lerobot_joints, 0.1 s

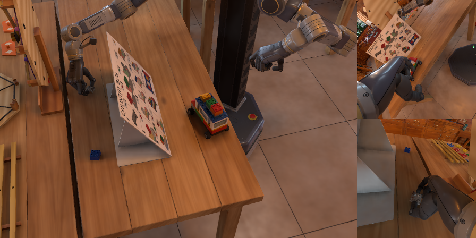R joints 50 55 -54 56 77 -69 -21, 603 -300 20, -12 39 -91, 96 29 0, 16, tips 18 24 108, 18 66 108, 7 44 66, -10 40 59, -21 40 53. L joints 96 71 -60 116 114 -100 -43, 301 301 203, 0 0 -100, -38 93 0, 27, tips 16 -18 106, 16 -76 108, 7 -43 74, -10 -40 66, -21 -39 59. Torso joints 485. Base. Camera 1304 590 1129, -53 -35 -77, -55 84 0
{"right_j1.pos": 49.6, "right_j2.pos": 55.4, "right_j3.pos": -54.2, "right_j4.pos": 56.1, "right_j5.pos": 77.4, "right_j6.pos": -69.1, "right_j7.pos": -21.2, "right_grip.pos": 16, "right_thumb_x.pos": 17.9, "right_thumb_y.pos": 24.3, "right_thumb_z.pos": 107.6, "right_index_x.pos": 18.4, "right_index_y.pos": 65.8, "right_index_z.pos": 108.2, "right_middle_x.pos": 6.7, "right_middle_y.pos": 43.8, "right_middle_z.pos": 66.5, "right_ring_x.pos": -9.5, "right_ring_y.pos": 40.4, "right_ring_z.pos": 58.6, "right_little_x.pos": -21.3, "right_little_y.pos": 40.0, "right_little_z.pos": 53.3, "left_j1.pos": 95.7, "left_j2.pos": 70.9, "left_j3.pos": -59.8, "left_j4.pos": 116.1, "left_j5.pos": 113.8, "left_j6.pos": -99.6, "left_j7.pos": -42.7, "left_grip.pos": 28, "left_thumb_x.pos": 15.8, "left_thumb_y.pos": -17.7, "left_thumb_z.pos": 106.3, "left_index_x.pos": 16.2, "left_index_y.pos": -76.3, "left_index_z.pos": 108.1, "left_middle_x.pos": 6.5, "left_middle_y.pos": -43.4, "left_middle_z.pos": 73.8, "left_ring_x.pos": -9.6, "left_ring_y.pos": -40.2, "left_ring_z.pos": 66.0, "left_little_x.pos": -21.0, "left_little_y.pos": -39.4, "left_little_z.pos": 59.3, "t1.pos": 484.7, "forward.pos": 0.0, "left.pos": 0.0, "turn_left.pos": 0.0}

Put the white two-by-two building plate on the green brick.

{"right_j1.pos": 51.0, "right_j2.pos": 58.5, "right_j3.pos": -54.4, "right_j4.pos": 61.0, "right_j5.pos": 77.4, "right_j6.pos": -71.7, "right_j7.pos": -14.4, "right_grip.pos": 1, "right_thumb_x.pos": 18.3, "right_thumb_y.pos": 37.2, "right_thumb_z.pos": 101.6, "right_index_x.pos": 20.5, "right_index_y.pos": 51.4, "right_index_z.pos": 101.2, "right_middle_x.pos": 6.7, "right_middle_y.pos": 43.8, "right_middle_z.pos": 63.5, "right_ring_x.pos": -9.6, "right_ring_y.pos": 41.1, "right_ring_z.pos": 56.9, "right_little_x.pos": -21.3, "right_little_y.pos": 41.0, "right_little_z.pos": 51.3, "left_j1.pos": 95.8, "left_j2.pos": 70.8, "left_j3.pos": -59.8, "left_j4.pos": 116.1, "left_j5.pos": 113.8, "left_j6.pos": -99.6, "left_j7.pos": -42.8, "left_grip.pos": 29, "left_thumb_x.pos": 16.0, "left_thumb_y.pos": -18.2, "left_thumb_z.pos": 106.7, "left_index_x.pos": 16.2, "left_index_y.pos": -76.4, "left_index_z.pos": 108.1, "left_middle_x.pos": 6.6, "left_middle_y.pos": -44.1, "left_middle_z.pos": 73.2, "left_ring_x.pos": -9.7, "left_ring_y.pos": -40.2, "left_ring_z.pos": 65.5, "left_little_x.pos": -21.6, "left_little_y.pos": -39.4, "left_little_z.pos": 58.8, "t1.pos": 485.1, "forward.pos": 0.0, "left.pos": -0.3, "turn_left.pos": 0.0}
